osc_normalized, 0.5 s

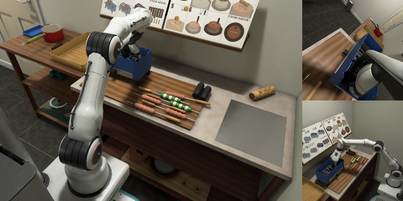R 720 190 994, 15 -25 -96, 1 97 -26, 26, tips 22 35 176, 21 101 178, 9 64 89, -14 60 80, -31 60 73. Base. Camera -224 -400 1678, 67 33 -66, 47 -88 3

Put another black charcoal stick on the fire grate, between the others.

[-0.001, 0.058, 0.225, 0.000, 0.000, 0.000, 0.63, 0.000, 0.000, 0.000, 0.000, -0.017, -0.001, -0.003, -0.005, 0.058, 0.001, -0.014, 0.061, 0.003, -0.021, 0.069, 0.000, 0.000, 0.000]
